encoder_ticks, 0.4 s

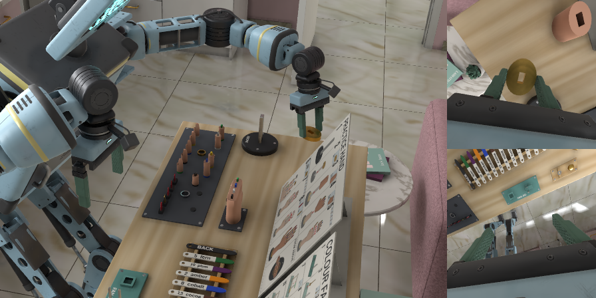R joints 152 63 -88 113 -63 112 -125, 401 -321 311, 0 0 -100, 0 -100 0, 110. L joints 120 54 -92 72 93 -76 -13, 628 417 77, 18 -11 -98, -51 -86 0, 52. Torso joints 369. Base. Camera 1004 -1190 1100, -31 77 -56, 92 39 3
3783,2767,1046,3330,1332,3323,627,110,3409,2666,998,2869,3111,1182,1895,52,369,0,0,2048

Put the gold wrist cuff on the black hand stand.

3783,2767,1045,3331,1332,3323,627,110,3430,2754,1030,3013,3141,1123,1754,42,369,0,0,2048
